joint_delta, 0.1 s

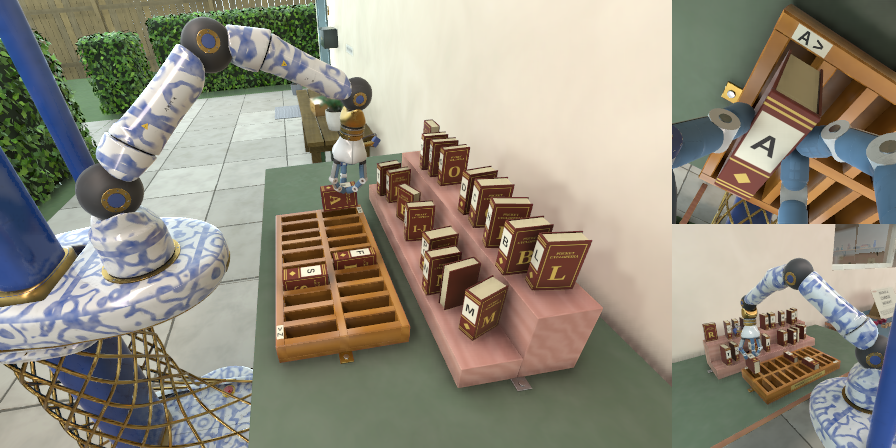R joints -31 43 -21 80 23 68 94, 546 188 987, -14 10 -99, -1 -100 -10, 23, tips 0 -28 147, 7 13 141, -8 13 142. Torso joints 579. Base. Camera 430 -666 1430, 8 83 -55, 99 -14 -7

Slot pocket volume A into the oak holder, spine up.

R507512505495506501495485t500515494i500491498m502491498
